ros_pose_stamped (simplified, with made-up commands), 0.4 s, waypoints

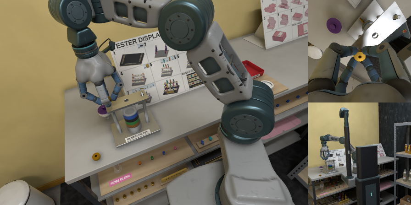R 399 315 199, 0 0 -100, -99 -15 0, 22, tips 0 -20 157, 21 0 157, 0 21 157, -21 0 157. Base. Camera -35 208 553, 72 -7 -69, -20 -97 -11
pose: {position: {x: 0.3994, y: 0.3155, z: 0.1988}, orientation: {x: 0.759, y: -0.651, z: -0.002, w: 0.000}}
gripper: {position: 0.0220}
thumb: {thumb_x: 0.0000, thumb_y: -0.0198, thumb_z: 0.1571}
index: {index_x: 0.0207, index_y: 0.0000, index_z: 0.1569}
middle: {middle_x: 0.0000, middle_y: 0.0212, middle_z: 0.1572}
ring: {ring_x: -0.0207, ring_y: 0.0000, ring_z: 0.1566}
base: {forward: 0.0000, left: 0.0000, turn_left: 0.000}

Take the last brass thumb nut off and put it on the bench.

pose: {position: {x: 0.4044, y: 0.3474, z: 0.2026}, orientation: {x: 0.687, y: -0.726, z: 0.002, w: -0.001}}
gripper: {position: 0.0074}
thumb: {thumb_x: 0.0000, thumb_y: -0.0127, thumb_z: 0.1540}
index: {index_x: 0.0097, index_y: -0.0020, index_z: 0.1519}
middle: {middle_x: 0.0000, middle_y: 0.0094, middle_z: 0.1524}
ring: {ring_x: -0.0096, ring_y: -0.0020, ring_z: 0.1515}
base: {forward: 0.0001, left: 0.0000, turn_left: -0.001}
